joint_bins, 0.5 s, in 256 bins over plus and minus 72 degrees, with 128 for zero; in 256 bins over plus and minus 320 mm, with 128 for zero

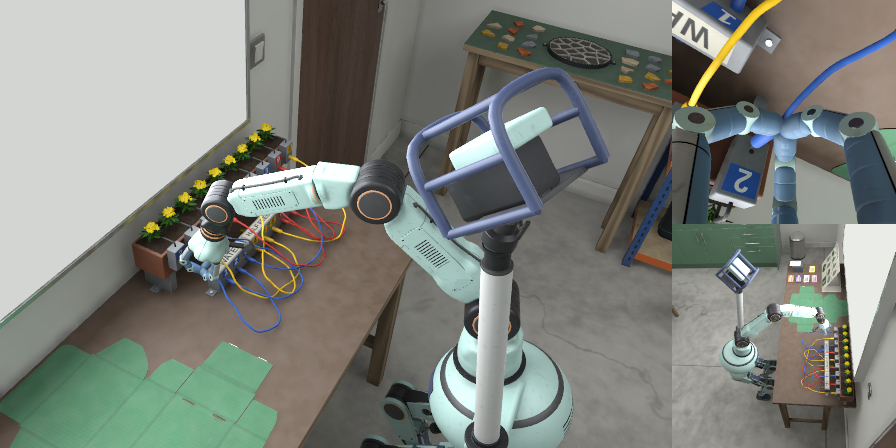R joints -14 33 70 -7 51 -77, 631 145 116, 26 2 -97, -7 100 0, 0, tips 0 -10 132, 2 3 133, -7 5 132. Torso joints 137. Base. Camera -52 1008 1228, 28 -70 -65, -90 -43 8

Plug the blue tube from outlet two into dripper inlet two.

128 126 133 126 119 127 55 128 128 128 128 128 128 128 128 128 128 128 128 128
